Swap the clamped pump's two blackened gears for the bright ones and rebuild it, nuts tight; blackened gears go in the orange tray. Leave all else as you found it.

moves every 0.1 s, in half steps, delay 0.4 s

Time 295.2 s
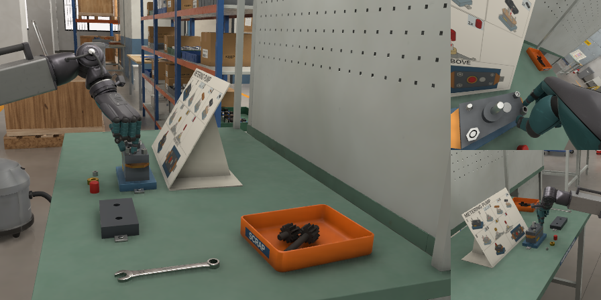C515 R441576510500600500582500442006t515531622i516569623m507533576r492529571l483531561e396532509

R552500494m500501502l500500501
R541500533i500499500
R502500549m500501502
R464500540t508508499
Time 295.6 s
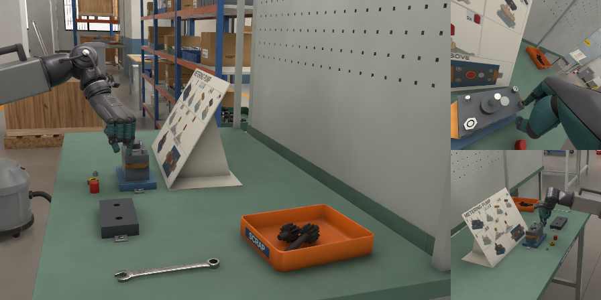C515 R439576508501600500582500443009t515528622i515569623m506534584r491531578l482532569e394533506

R451500502t502504499m500501501
R462500465t500501500l501500501
R501500447t499500500
R535498455i499494499
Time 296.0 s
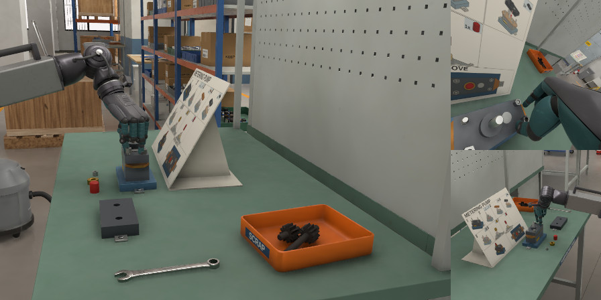C515 R445576511500600500582500443011t513525623i515567623m506535586r491531578l482532570e400532510

R552500492i500498500
R541500533
R502500549
R466502542t508508499
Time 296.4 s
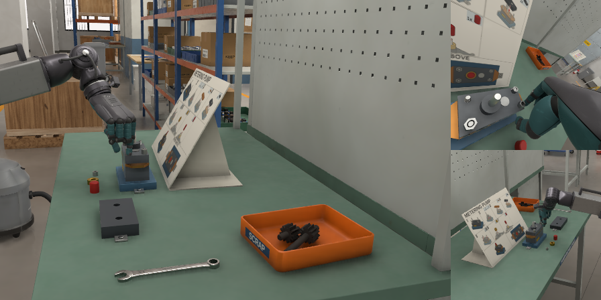C515 R438577509501600500582499443010t515528622i515570623m506536587r491531578l482532570e394533506

R451502502
R463498462t501501500
R501500444i499499500
R534498453
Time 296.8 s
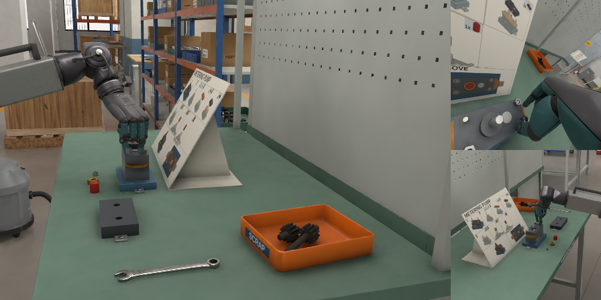C515 R445576511500600500582500443012t513525623i515567623m506536587r491531578l482532570e400532510

R552500494
R541500533
R502500549
R466500542t508508499
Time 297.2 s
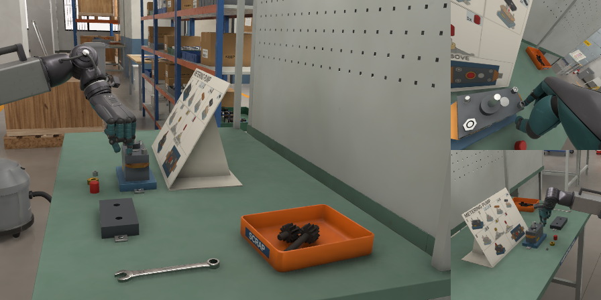C515 R439577507501600500582499443009t516528622i515568623m506536587r491531578l482532570e394533506

R452500503t502504499
R462500465t500501500
R501500444
R534498453
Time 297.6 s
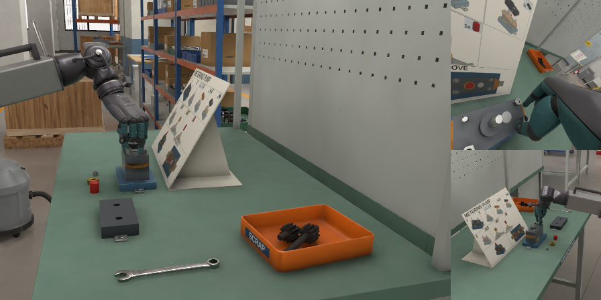C515 R445576511500600500582500443012t513525623i515567623m506536587r491531578l482532570e400532510

R552500494
R541500533
R502500549
R464500540t508508499
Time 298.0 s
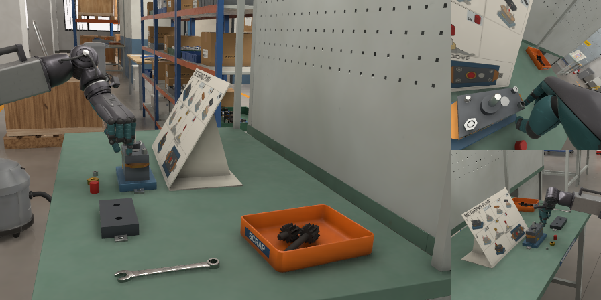C515 R438577509501600500582499443010t515529622i516570623m506536587r491531578l482532570e394533506

R451500502
R464500464t501501499
R502500446t499500500
R534498453t499499500i499493499
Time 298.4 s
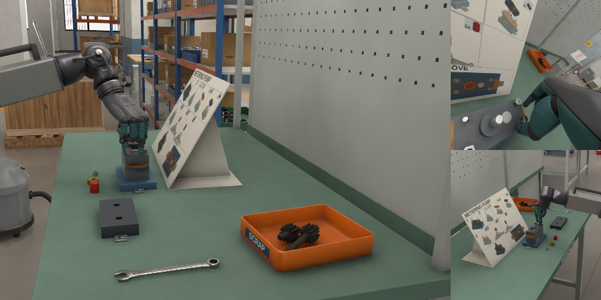C515 R445576511500600500582500443012t513525623i515567623m506536587r491531578l482532570e400532510

R550500493i499498500
R541500533
R502500549i500501500
R466500542t508508499
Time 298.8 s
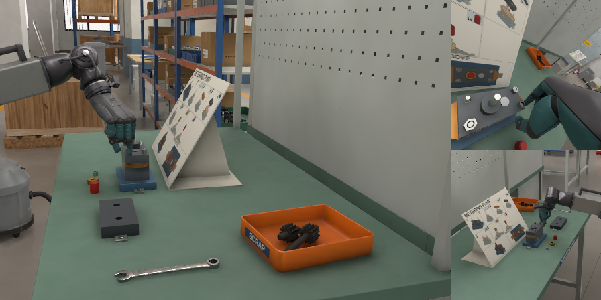C515 R439576508501600500582499443009t516529622i515568623m506536587r491531578l482532570e394533506

R451500502t503504499
R464500464t501501500
R502500446t499500500
R537498454i499493499
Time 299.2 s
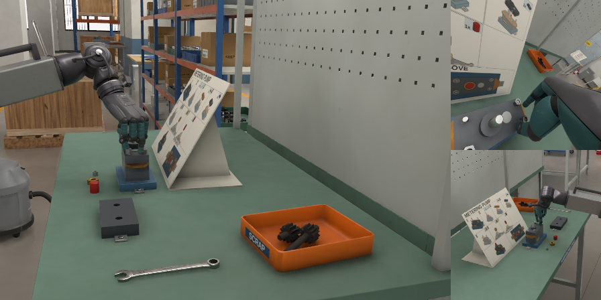C515 R446576510500600500582500443014t511522623i515567623m506536587r491531578l482532570e400532510

R550500493i500498500
R541502533
R502500549t504502500i500501500
R466500542t509508499
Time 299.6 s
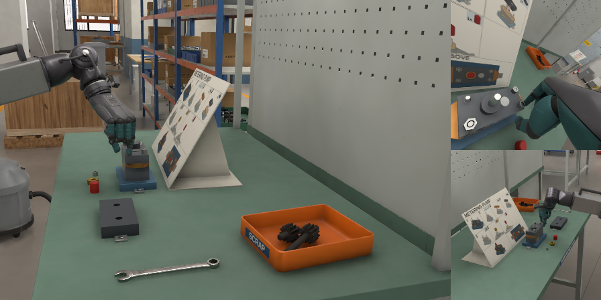C515 R438577509501600500582499443010t516528622i515570623m506536587r491531578l482532570e394533506

R451500502t504504499
R462500465t501501500
R502500446
R537498454t499499500i499493499
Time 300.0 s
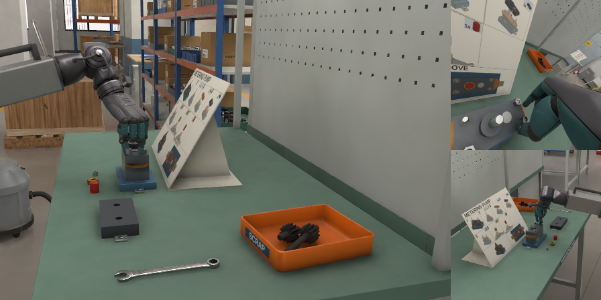C515 R445576511500600500582500443012t512525622i515567623m506536587r491531578l482532570e400532510

R552500494i500498500
R539500534
R501500548t504503500
R466500539t507508499
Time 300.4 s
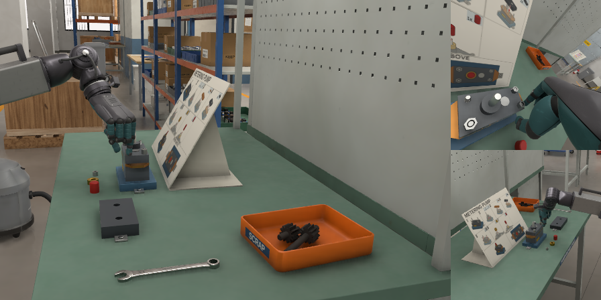C515 R439576508501600500582499443010t516528622i515569623m506536587r491531578l482532570e394533506

R451500502t502504500
R459500467t500501500
R474500464
Ri499493499
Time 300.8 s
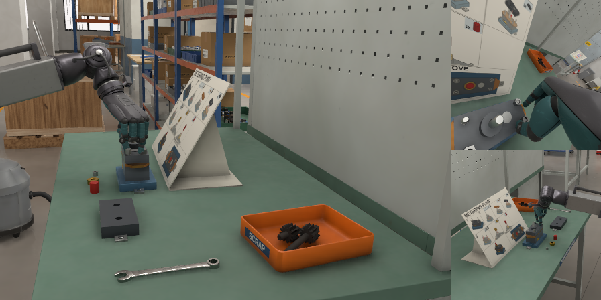C515 R446576510500600500582500443014t512523622i515567623m506536587r491531578l482532570e400532510

Ri500496500
Ri500499500
R507500496i500501500
R529500478
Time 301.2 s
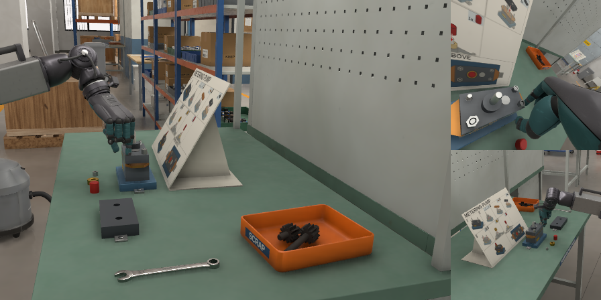C515 R437577509501600500582499443010t515528622i515569623m506536587r491531578l482532570e392533507

R551500468
R554500495
R538500532
R500500550
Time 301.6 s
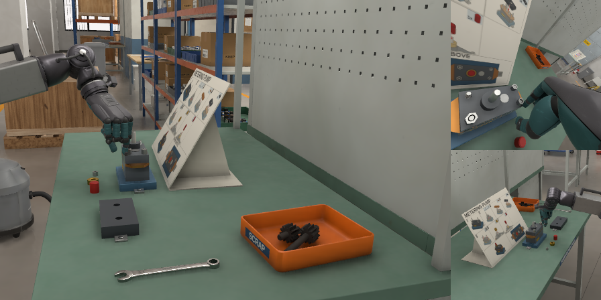C515 R437576509501600500582499443008t515528622i515566623m506536587r491531578l482532570e392533507

R466502542t511507500
R451502502t504504499
R462500465t501501500
R501500447t499500500
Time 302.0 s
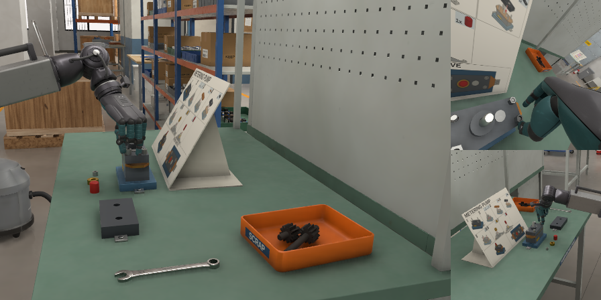C515 R445576507500600500582500443013t507524622i515567623m506536587r491531578l482532570e401532507

R535498455i499494499
R552498494
R541500533
R502500549i500501500
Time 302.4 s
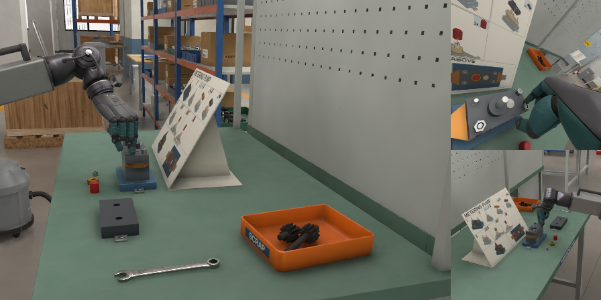C515 R439577512501600500582499443011t516529622i516572623m506536587r491531578l482532570e394533508

R466500542t508508499
R451500502t503504499
R461500463t501501500
R502500446i499498500
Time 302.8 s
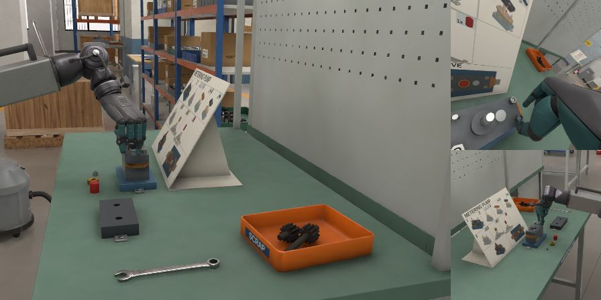C515 R445576507500600500582500443014t509523623i515566622m506536587r491531578l482532570e401532507

R538498456t499499500i499493499
R553500493i500498500
R541500533
R502500549t504503500
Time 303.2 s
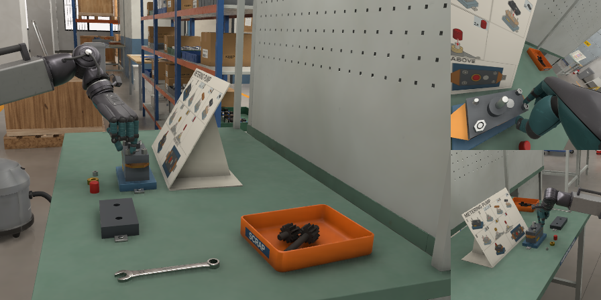C515 R438577510501600500582499443011t516529622i516573623m506536587r491531578l482532570e393533508

R466502542t508508499
R451502502
R461498463t501501500
R502498446
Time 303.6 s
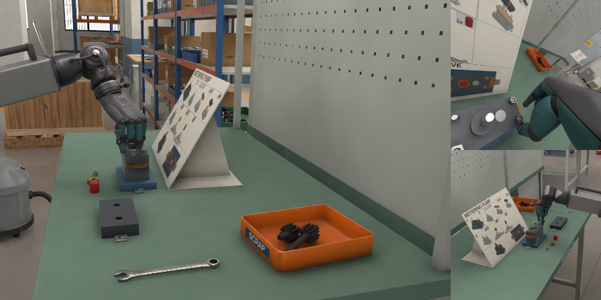C515 R446576508500600500582500443016t508521623i515567623m506536587r491531578l482532570e401532507

R537498454i499493499
R553500493t499500500i500498500
R539500534
R502500549i500501500
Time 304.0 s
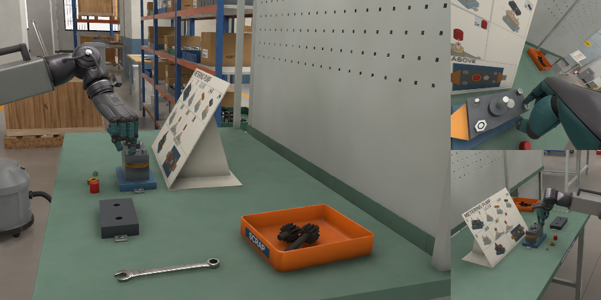C515 R439577511501600500582499443012t516528622i516573623m506536587r491531578l482532570e393533508

R466502542t508508499
R451502502
R462500465t501501500
R501500444
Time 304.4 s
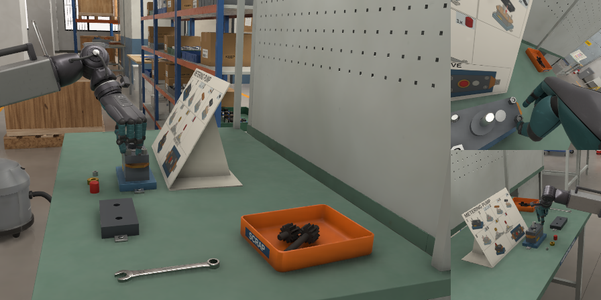C515 R445576508500600500582500443016t508521623i515567623m506536587r491531578l482532570e401532507

R536498452i499493499
R552498494i500498500
R541500533
R502500549
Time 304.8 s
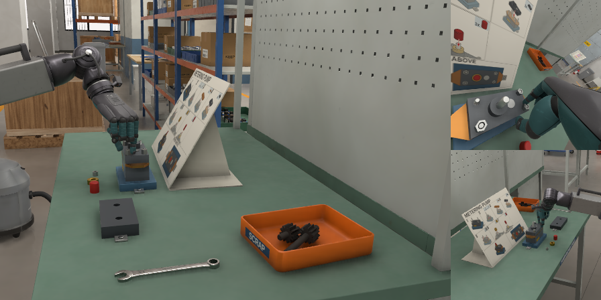C515 R439577512501600500582499443011t516529622i517572623m506536587r491531578l482532570e394533508

R466500542t508508499
R452500503
R462500465t501501500
R501500444t499500500
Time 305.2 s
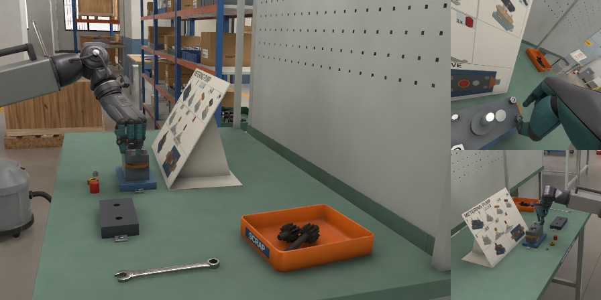C515 R445576508500600500582500443016t508521623i515567623m506536587r491531578l482532570e401532507

R534498451i498493499
R550498493
R541500533
R502500549t504502500i500501500
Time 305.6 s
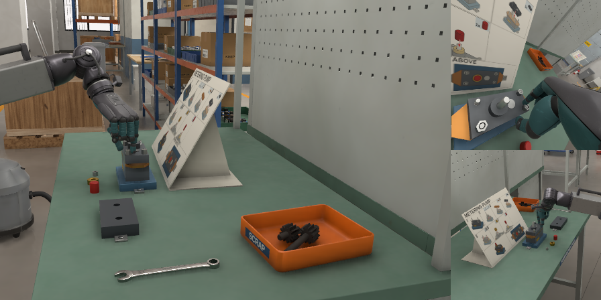C515 R439577511501600500582499443012t516529622i517573623m506536587r491531578l482532570e394533508

R466502542t510507499
R452502503t504503499
R462500465t501501500
R501500447t499500500i499496500
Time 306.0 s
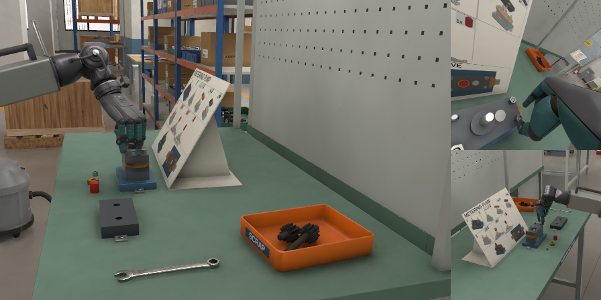C515 R445576507500600500582500443013t508524622i515566623m506536587r491531578l482532570e401532507

R538498456i500493499
R553498493i500498500
R541500533
R502500549
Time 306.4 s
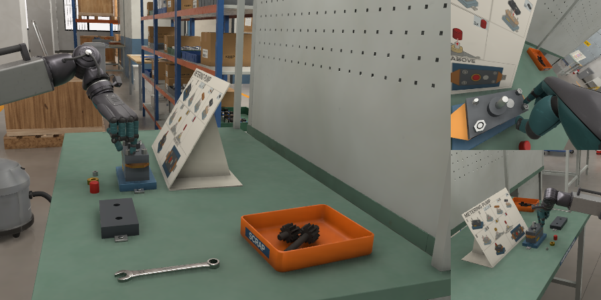C515 R439577512501600500582499443012t516528622i516574623m506536587r491531578l482532570e393533508

R466500542t508508499
R451500502
R461500463t501501500
R499500445t499500500
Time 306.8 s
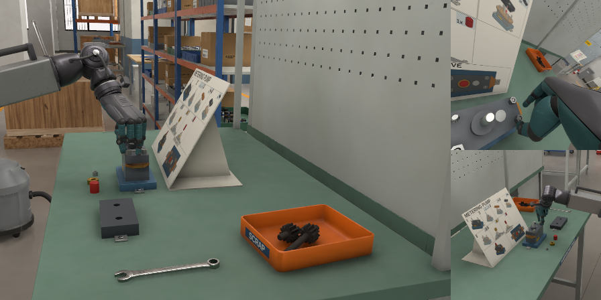C515 R445576507500600500582500443014t509523622i515567623m506536587r491531578l482532570e401532507

R538498456i499494499
R553500493
R546500529i500501500
R527500530t504502500i500501500
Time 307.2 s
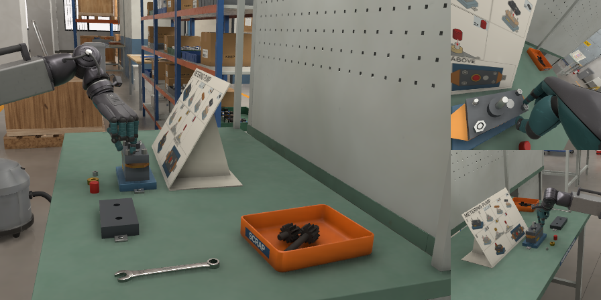C515 R438577510501600500582499443011t516528622i516572623m506536587r491531578l482532570e393533508

Rt510509499
R504502499t505509499
R502500499t502504499
R498500501t499500500
